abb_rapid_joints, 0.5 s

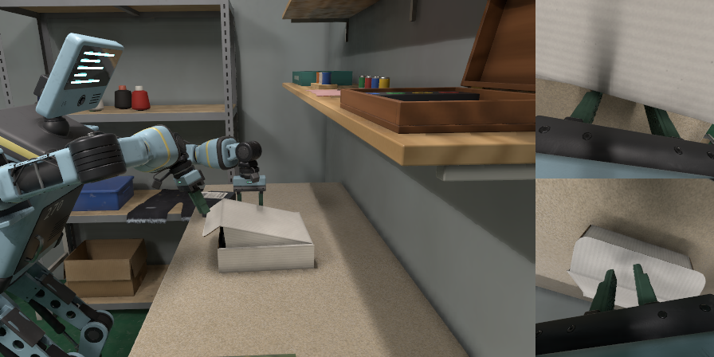R joints 139 18 -101 100 -99 81 50, 553 -41 158, 41 -4 -91, -49 83 -26, 26. L joints 114 8 -68 39 73 -96 -60, 688 132 87, 0 -8 -100, -100 -2 0, 60. Torso joints 356. Base. Camera 736 -1146 561, 1 96 -27, 100 -1 -1
T_ROB_R: MoveAbsJ [138.7,18.1,-101.0,100.5,-98.8,80.8,50.5], vmax, fine, tool0;
T_ROB_R: g_MoveTo 25.8;
T_ROB_L: MoveAbsJ [114.3,7.7,-67.7,38.6,73.1,-95.8,-60.1], vmax, fine, tool0;
T_ROB_L: g_MoveTo 59.6;
Set_torso [355.7];
Set_base [0.0,0.0,0.0];

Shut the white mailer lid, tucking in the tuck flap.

T_ROB_R: MoveAbsJ [140.9,17.0,-102.4,101.5,-101.1,79.3,32.7], vmax, fine, tool0;
T_ROB_R: g_MoveTo 48.8;
T_ROB_L: MoveAbsJ [113.8,7.2,-68.1,37.7,72.8,-95.1,-60.6], vmax, fine, tool0;
Set_torso [354.4];
